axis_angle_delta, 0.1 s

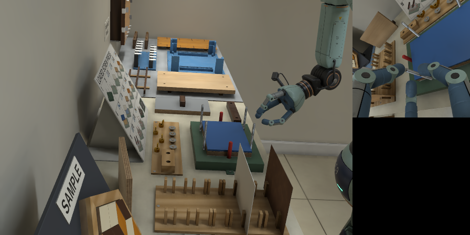R 324 -185 138, 78 43 -46, -31 -38 -87, 23, tips 0 -20 146, 17 10 146, -17 10 146. Base. Camera 473 1139 671, 9 -91 -40, -99 -12 7

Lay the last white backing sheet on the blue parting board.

position: 0.6 4.1 2.0; rotation: -0.38 0.05 0.92 21.6; gripper: 2.4; thumb: 0.0 0.0 0.0; index: 0.0 0.0 0.0; middle: 0.0 0.0 0.0
base: 0.0 0.0 0.0
